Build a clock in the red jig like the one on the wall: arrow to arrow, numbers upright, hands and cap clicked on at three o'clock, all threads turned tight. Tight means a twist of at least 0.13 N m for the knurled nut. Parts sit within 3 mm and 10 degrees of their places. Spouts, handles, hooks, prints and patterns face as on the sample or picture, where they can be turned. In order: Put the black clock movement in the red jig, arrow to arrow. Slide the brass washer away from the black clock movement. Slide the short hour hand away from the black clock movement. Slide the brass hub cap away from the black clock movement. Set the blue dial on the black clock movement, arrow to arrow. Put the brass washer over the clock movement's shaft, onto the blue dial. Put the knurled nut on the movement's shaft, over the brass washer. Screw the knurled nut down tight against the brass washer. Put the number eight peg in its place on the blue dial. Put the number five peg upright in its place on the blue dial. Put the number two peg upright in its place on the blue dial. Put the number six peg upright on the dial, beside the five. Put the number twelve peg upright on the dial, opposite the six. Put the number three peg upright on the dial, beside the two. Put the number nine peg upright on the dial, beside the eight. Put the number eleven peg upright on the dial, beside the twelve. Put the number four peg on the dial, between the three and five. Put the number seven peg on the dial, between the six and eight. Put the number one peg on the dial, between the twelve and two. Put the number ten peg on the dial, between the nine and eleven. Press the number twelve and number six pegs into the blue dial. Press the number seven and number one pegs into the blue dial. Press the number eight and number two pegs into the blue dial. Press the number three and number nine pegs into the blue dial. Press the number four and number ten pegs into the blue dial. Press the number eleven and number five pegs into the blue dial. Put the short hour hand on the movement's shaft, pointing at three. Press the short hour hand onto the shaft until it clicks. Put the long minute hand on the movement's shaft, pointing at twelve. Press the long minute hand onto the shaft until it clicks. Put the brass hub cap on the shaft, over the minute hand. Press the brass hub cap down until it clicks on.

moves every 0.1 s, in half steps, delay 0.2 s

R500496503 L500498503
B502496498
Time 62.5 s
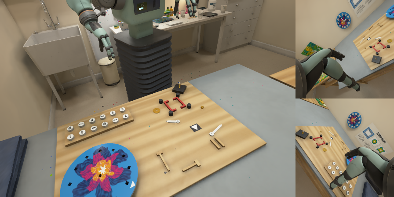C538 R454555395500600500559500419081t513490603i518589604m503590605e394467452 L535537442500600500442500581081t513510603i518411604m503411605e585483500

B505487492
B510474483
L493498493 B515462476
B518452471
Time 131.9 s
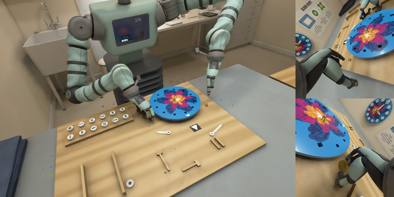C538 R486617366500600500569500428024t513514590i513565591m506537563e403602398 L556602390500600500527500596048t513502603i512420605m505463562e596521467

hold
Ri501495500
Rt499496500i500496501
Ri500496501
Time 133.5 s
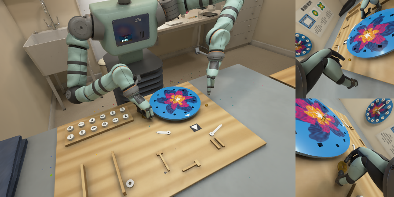C538 R486617366500600500569500428017t514516591i515554592m506537560e404602398 L556602390500600500527500596048t513502603i512420605m505463562e596521467

R521432513t500503499i500496499m500500497
R553442527t500503499i500498500
R581460539t501504501i500498502m500500505
R592482545t501504501i500498502
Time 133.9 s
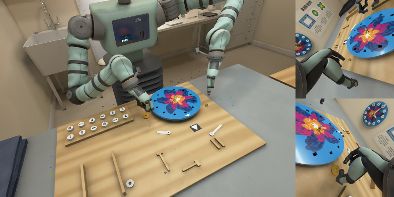C538 R490604368500600500569500428011t514519590i516548590m506537557e414599392 L556602390500600500527500596048t513502603i512420605m505463562e596521467

R560494531t501504501i500497502
R518496513500498500500t500505500i500496500
Rt500505500i500496500
Rt500505500
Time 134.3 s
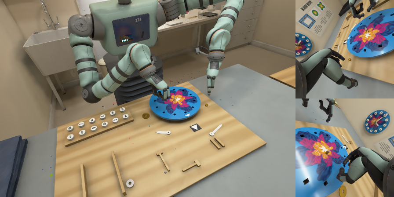C538 R505601375499600500569500428005t515524591i516546592m506537562e427598392 L556602390500600500527500596048t513502603i512420605m505463562e596521467

R497498500t500505500
Rt500505500
R499496501t500503500i500503500
R496484501t500496500i499510500
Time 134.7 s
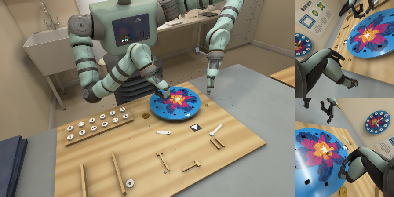C538 R505601375500600500570500428000t515530591i516543592m506537562e427598392 L556602390500600500527500596048t513502603i512420605m505463562e596521467

R492466500t499489501i498515500
R466468488t499485500i498518499
R433484473t499485500i498515500
R418508465
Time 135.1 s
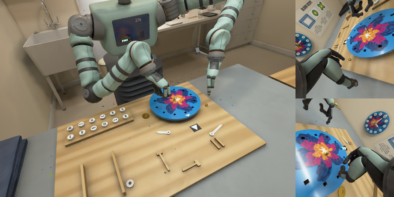C538 R504597374500600500570500428008t514525591i515554592m506537562e426597391 L556602390500600500527500596048t513502603i512420605m505463562e596521467

R420532468i499505500
R444546479t500498499
R476550489
R496548498
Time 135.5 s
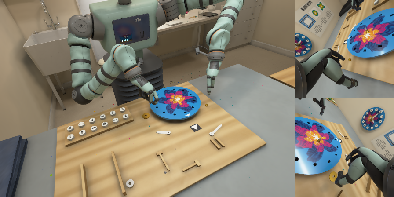C538 R487601367500600500570500428026t513513591i513566592m506537562e410600393 L556602390500600500527500596048t513502603i512420605m505463562e596521467

R500538503
R499522501
hold
hold
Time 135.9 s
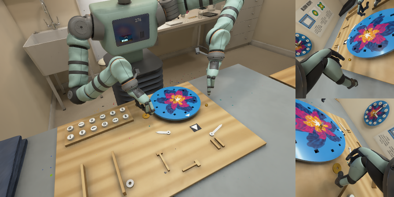C538 R486611366500600500570500428027t514512590i513567592m506537562e406602397 L556602390500600500527500596048t513502603i512420605m505463562e596521467

hold
R500510503
R500522503499502499500
R499524501
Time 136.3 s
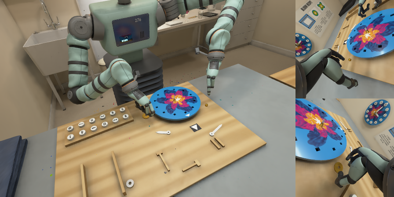C538 R486612366500600500570500428027t514512590i513567592m506537562e406602397 L556602390500600500527500596048t513502603i512420605m505463562e596521467

R499518501
R499510501
hold
R497500503
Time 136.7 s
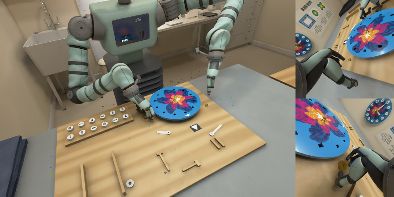C538 R486617366500600499569499428027t514512590i513567591m506537562e404604400 L556602390500600500527500596048t513502603i512420605m505463562e596521467

hold
Rt500501500i500497500
Rt500504500i500495500
hold
Ri500495500
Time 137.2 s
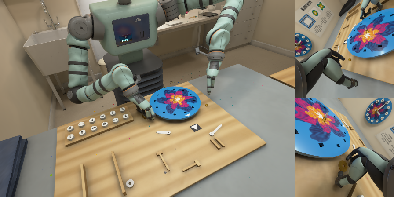C538 R486617366500600499569499428025t513513590i513566591m506537562e404604400 L556602390500600500527500596048t513502603i512420605m505463562e596521467

Rt500502500i500495500
hold
Rt500501500i500496500
Rt501502500i501496500
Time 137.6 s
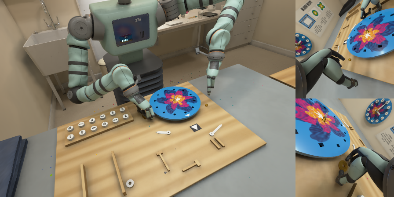C538 R486617366500600499569499428020t513517590i514562591m506537562e404604400 L556602390500600500527500596048t513502603i512420605m505463562e596521467

Rt501502500i501496500
Rt501504501i501496501
Ri500498501
Rt500501500i500499500
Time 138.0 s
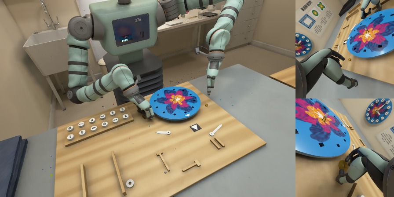C538 R486617366500600499569499428016t514519590i515558591m506537562e404604400 L556602390500600500527500596048t513502603i512420605m505463562e596521467

Rt500502499i500497499m500500497
hold
R499500501t500504499i500495499
Rm500500497
hold
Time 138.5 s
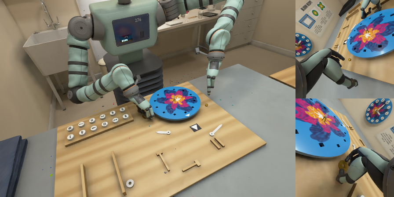C538 R486617366500600499569499428016t514519591i514558591m506537560e404604400 L556602390500600500527500596048t513502603i512420605m505463562e596521467

Rm500500497
hold
Rm500500497
hold
R499498501
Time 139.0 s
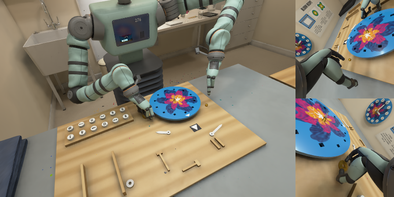C538 R486617366500600499569499428016t514519591i514558591m506537556e404604400 L556602390500600500527500596048t513502603i512420605m505463562e596521467

hold
R499496501
hold
R499496501
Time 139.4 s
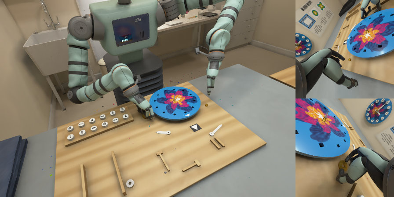C538 R486617366500600500569499428015t514519591i514558592m506537554e404604400 L556602390500600500527500596048t513502603i512420605m505463562e596521467

R499494501
hold
R499492501
R499490501
